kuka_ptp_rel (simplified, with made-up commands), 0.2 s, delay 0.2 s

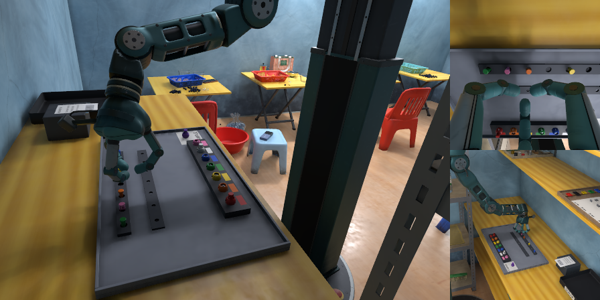R joints 4 25 54 37 -58 114, 552 20 70, -1 0 -100, -68 -73 0, 19, tips 0 -18 137, 16 9 137, -16 9 136. Torso joints 826. Base. Camera 671 536 394, -50 -74 -46, -84 54 5

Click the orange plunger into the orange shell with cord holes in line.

PTP_REL {A1 -0.01, A2 0.32, A3 -0.56, A4 -0.21, A5 0.36, A6 0.27}
GRIP(19.4)
